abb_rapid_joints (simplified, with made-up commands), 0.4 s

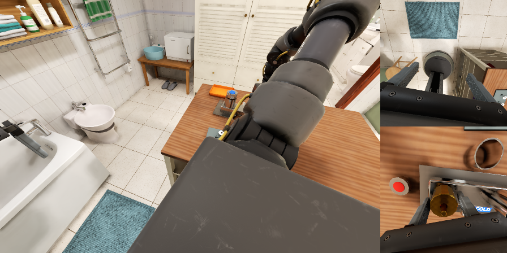R joints 17 128 -83 98 -26 29 -36, 87 -758 86, 0 0 -100, 89 46 0, 60. L joints 151 -6 -135 100 -26 52 -158, 457 10 285, 0 0 -100, 0 -100 0, 110. Torso joints 705. Base. Head -59 46. Camera 92 -69 542, 36 -60 -72, -86 -52 0
T_ROB_R: MoveAbsJ [17.4,127.7,-83.3,97.6,-26.0,29.1,-36.1], v10, fine, tool0;
T_ROB_R: g_MoveTo 60.2;
T_ROB_L: MoveAbsJ [151.0,-6.4,-134.9,100.1,-26.3,51.6,-157.9], v10, fine, tool0;
T_ROB_L: g_MoveTo 110.0;
Set_torso [705.2];
Set_base [0.0,0.0,0.0];
Set_head [-58.9,45.9];

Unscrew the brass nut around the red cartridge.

T_ROB_R: MoveAbsJ [26.9,126.8,-82.0,97.0,-37.7,26.8,12.2], v100, fine, tool0;
